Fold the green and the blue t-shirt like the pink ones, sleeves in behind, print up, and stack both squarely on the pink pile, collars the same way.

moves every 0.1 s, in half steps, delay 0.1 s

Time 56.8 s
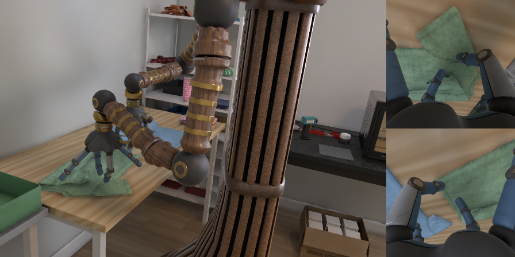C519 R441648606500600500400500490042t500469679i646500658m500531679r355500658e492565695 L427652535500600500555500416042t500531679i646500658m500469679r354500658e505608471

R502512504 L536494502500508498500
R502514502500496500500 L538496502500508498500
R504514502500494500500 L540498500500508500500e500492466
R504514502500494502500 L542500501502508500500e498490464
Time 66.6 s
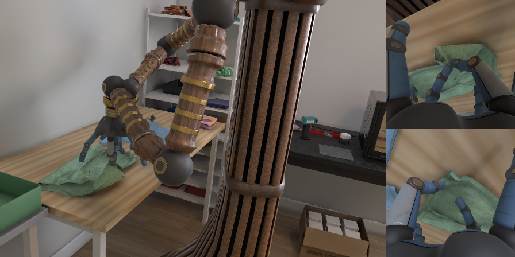C519 R436654607500600500459500409044t500468679i646500658m500532679r354500658e468543697 L434640541500600500505500400000t500511678i616500677m500494674r385500677e493604463

R504498498500464500500
R502498500500462500500
R502498498500462500500
R502498498500464500500
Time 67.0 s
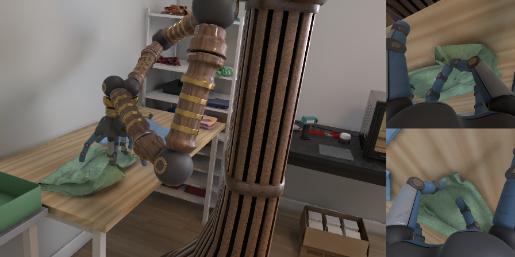C519 R436654607500600500487500401044t500468679i646500658m500532679r354500658e462536696 L434640541500600500505500400000t500511678i616500677m500494674r385500677e493604463

R504498498500464500500
R504498498500464500500
R504498498500464500500
R502498498500462500500
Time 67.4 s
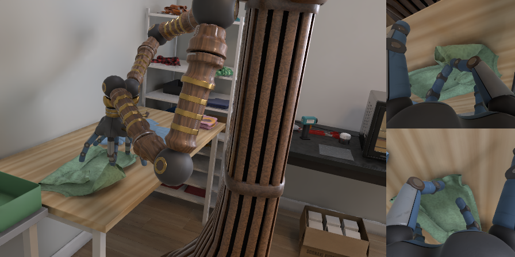C519 R437654607499600500516500401044t500468679i646500658m500532679r354500658e456530694 L434640541500600500505500400000t500511678i616500677m500494674r385500677e493604463

R502498498500462498500
R502498498500464498500
R504498498500464500500
R504498500500464500500e482482490
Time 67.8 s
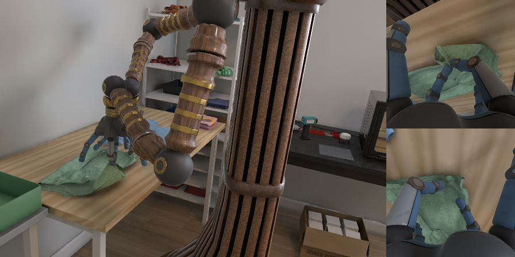C519 R437654607500600500540500409044t500468679i646500658m500532679r354500658e450524691 L434640541500600500505500400000t500511678i616500677m500494674r385500677e493604463

R502498498500464500500e500502500
R504498498500462500500
R504498498500462500500e500500500
R502498498500464500500e506506504
